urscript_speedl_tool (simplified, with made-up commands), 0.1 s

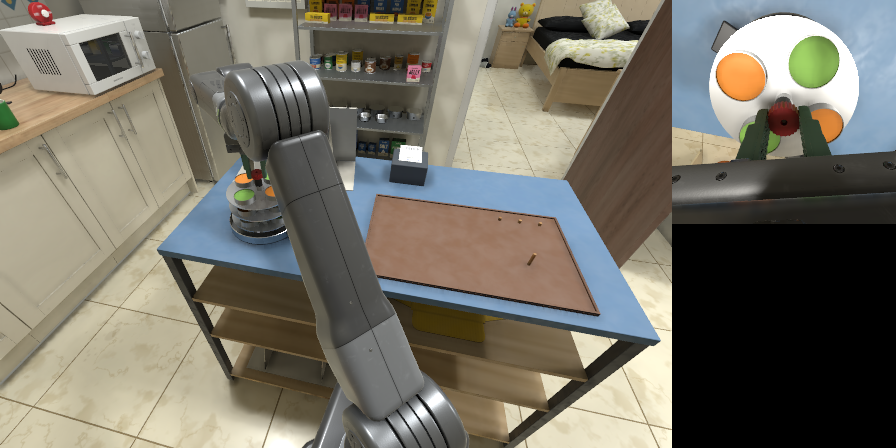R -207 444 708, 0 100 0, 99 0 11, 28. Base. Camera 616, 0 66 75, 100 0 0

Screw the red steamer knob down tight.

speedl(in_tool([0.000, 0.000, 0.000, 0.00, 0.04, 1.86]), a=5)
rq_move(201)
set_base([0.000, 0.000, 0.00])
